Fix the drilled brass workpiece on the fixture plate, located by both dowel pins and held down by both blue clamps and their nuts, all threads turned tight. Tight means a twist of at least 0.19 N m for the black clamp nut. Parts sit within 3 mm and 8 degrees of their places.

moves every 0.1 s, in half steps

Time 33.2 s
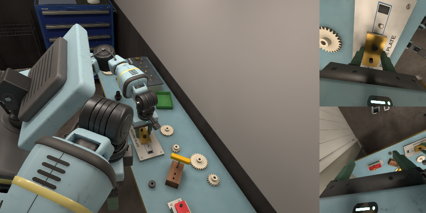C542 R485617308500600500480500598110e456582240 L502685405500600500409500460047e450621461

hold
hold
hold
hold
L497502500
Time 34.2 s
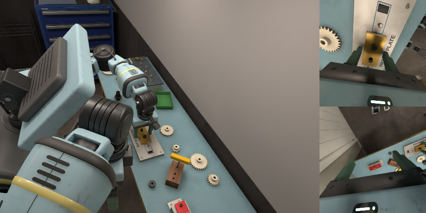C542 R485617308500600500480500598110e456582240 L502684405500600500409500460060e450621461

L495440518500490500500
L492440538500478500475
L487460565500464500500
L483484584500454500500e448490544
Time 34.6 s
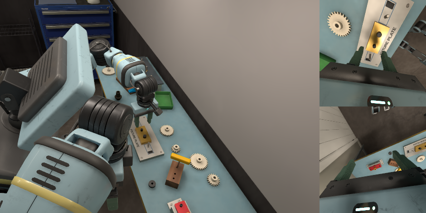C542 R485617308500600500480500598110e456582240 L500672413501600500417501445045e443616466

L480496596500448500500e440496548
L477498598500444500500
L477500601500442500500
L478500603501442501500
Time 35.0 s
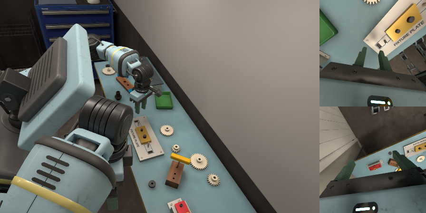C542 R485617308500600500480500598110e456583240 L496671432501600500442500419035e430617476

L480500601501444501500
L478500600500444500500
L477500601500444500500e447510525
L478500603501442501500
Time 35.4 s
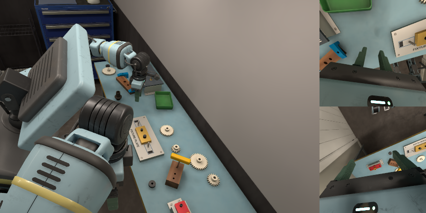C542 R485617308500600500480500598110e456583240 L490671457500600499487499401035e417621483

L480498601501442501500
L480500598500444500500
L481506591501450499500
L483514582503456500500
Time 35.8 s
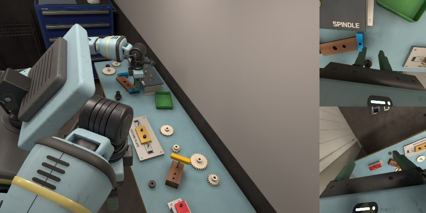C542 R485617308500600500480500598110e456583240 L485672479500600499529499404035e409624487

L488526555501470501500
L493532528500484500500e490508504
L498522510e496500501
hold
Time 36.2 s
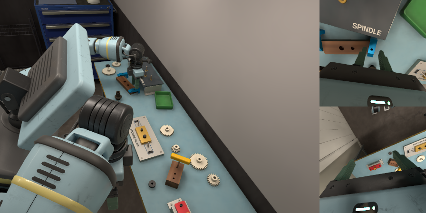C542 R485617308500600500480500598110e456582240 L484677487500600500544500410035e407626488

hold
hold
hold
L497516500500498500500
L494530500500496500500
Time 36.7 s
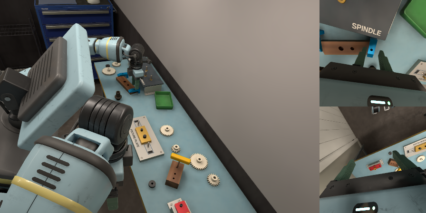C542 R485617308500600500480500598110e456582240 L483679487500600500544500410035e406626488

L494534500
L497528500
L499516501
hold
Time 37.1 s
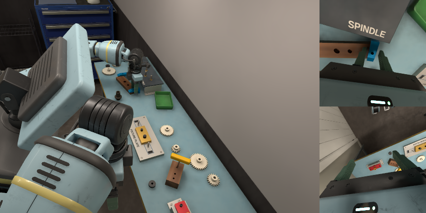C542 R485617308500600500480500598110e456582240 L483684487500600500545500411035e406628488

hold
L501500499500500500465
hold
hold
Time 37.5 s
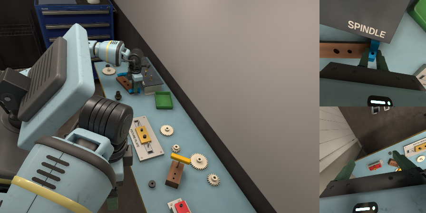C542 R485617308500600500480500598110e456582240 L483685487500600500545500411020e406628488

hold
hold
hold
L500478500
L500454500
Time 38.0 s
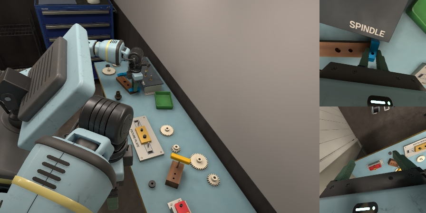C542 R485617308500600500480500598110e456582240 L483681487500600500545500411020e406628488

L503434494501502499500
L505424485503508500500
L510436461501518501500
L516460435499530501500e524472488
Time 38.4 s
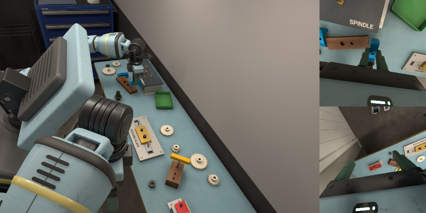C542 R485617308500600500480500598110e456582240 L484667481500600501536500407020e408624487

L523482413499540501500
L526494402500546500500
L527500398500548500500
L527502398500548500500
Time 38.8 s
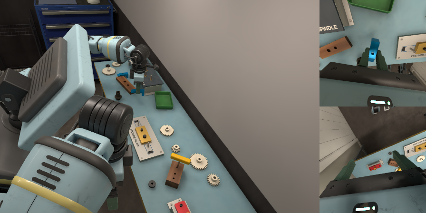C542 R485617308500600500480500598110e456583240 L490666459500600501502501400020e416620483

L527502398497548500500e552480473
L527500398497550500500
L526498399500548500500
L527500398500548500500
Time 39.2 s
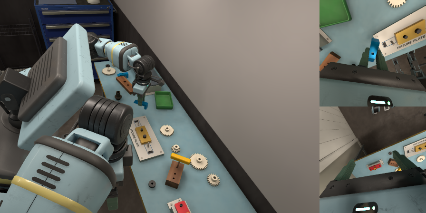C542 R485617308500600500480500598110e456582240 L496666439500600501469501405020e428616476

L527500398500548500500e561484454
L527502398500548500500e560484450
L527500398499548499500
L526500399497548500500
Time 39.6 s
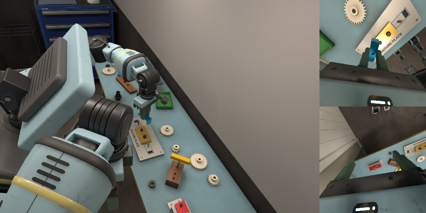C542 R485617308500600500480500598110e456582240 L502666414500600501433501426020e442613465

L527500400499548501500
L527502400500546500500
L523514410499542499500e549500435
L519526427499534499500
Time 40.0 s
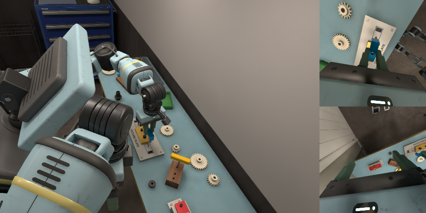C542 R485617308500600500480500598110e456582240 L508668393500600500412500453020e455613451

L513536455499522499500
L505540482
L500526497500502500500
hold
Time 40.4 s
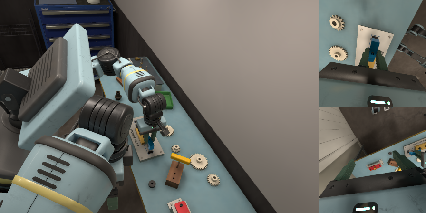C542 R485617308500600500480500598110e456582240 L509675389500600500409500459020e458617446

hold
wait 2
L501500501
L500504500
L499510499
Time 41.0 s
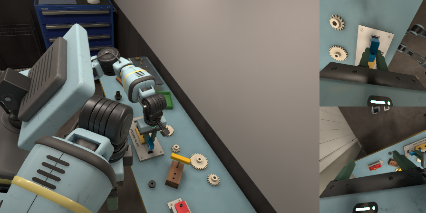C542 R485617308500600500480500598110e456582240 L509675389500600500409500459020e458617446

L499512499
L500510500
L500510500
L500512500
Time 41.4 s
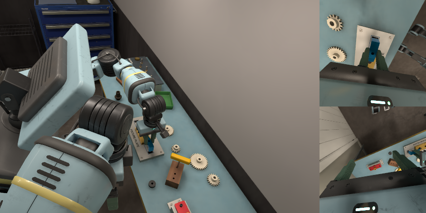C542 R485617308500600500480500598110e456582240 L509678389500600500409500459020e459618447

L500512500
L500510500
L500510500
L500510500
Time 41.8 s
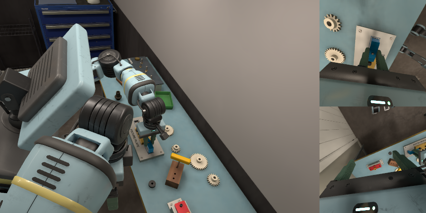C542 R485617308500600500480500598110e456582240 L509680389500600500409500459020e459619447

L500510500
L500510500
L500512500
L500512500
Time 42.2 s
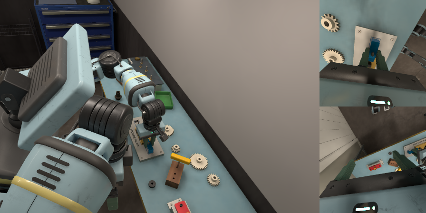C542 R485617308500600500480500598110e456582240 L509682389500600500409500459020e459620447

L500514500
L500500500
hold
hold
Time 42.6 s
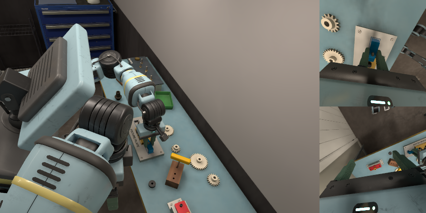C542 R485617308500600500480500598110e456582240 L509682389500600500409500459020e459620447

hold
hold
hold
L500500500500500500513
hold
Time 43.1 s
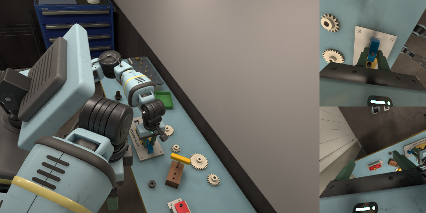C542 R485617308500600500480500598110e456582240 L509682388500600500409500459033e459620447

hold
hold
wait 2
L498476504
L497452511500496500503
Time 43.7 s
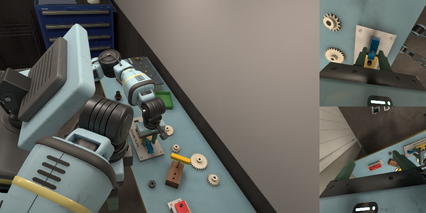C542 R485617308500600500480500598110e456582240 L509678389500600500409500459035e459620447

L489448535500488500500
L478460562500480500500
L470478585500474500500
L466492598500468500500e440498573
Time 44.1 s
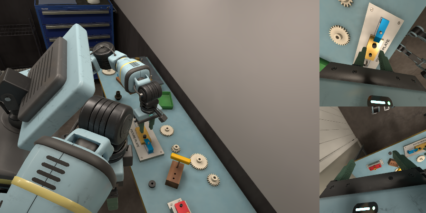C542 R485617308500600500480500598110e456582240 L504671404501600500417501444036e451616457

L464500605499466501500e433498571
L465500604499466501500
L464502602501466501500
L464500602501468501500
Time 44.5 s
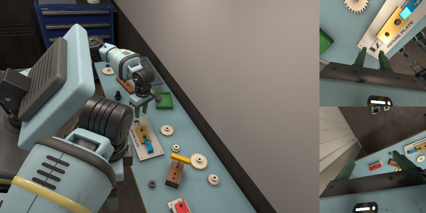C542 R485617308500600500480500598110e456583240 L496671427500600500435500424036e436617472

L465500604500468500500
L465500604500466500500
L465500604501466501500e428510537
L465500604501468501500
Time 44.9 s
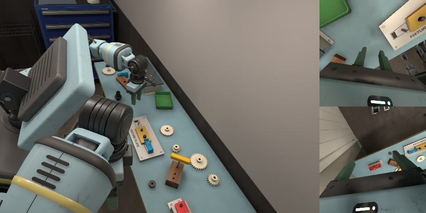C542 R485617308500600500480500598110e456582240 L488671450500600499456500410036e420621482

L465500604500468500500
L465502604500466500500
L465500604503466500500
L465500604503466500500
